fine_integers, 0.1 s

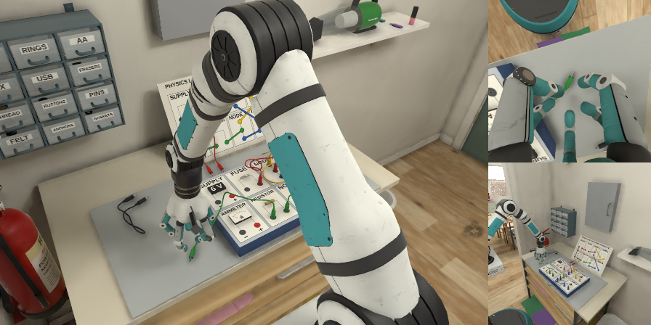R 541 57 76, -6 7 -100, 93 37 -3, 36, tips 0 -27 132, 33 -11 147, 15 21 133, -15 21 133, -33 -11 147. Base. Camera -35 255 811, 66 -41 -63, -52 -85 1
54103,5709,7577,-17123,-25213,-348,3649,0,-2654,13209,3322,-1077,14674,1537,2115,13254,-1511,2121,13265,-3278,-1069,14688,0,0,0

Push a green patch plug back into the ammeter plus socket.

54137,5587,7034,-21000,-21047,40,3633,0,-2650,13248,3304,-1092,14725,1524,2102,13287,-1573,2176,13247,-3266,-1071,14693,-7,0,-2
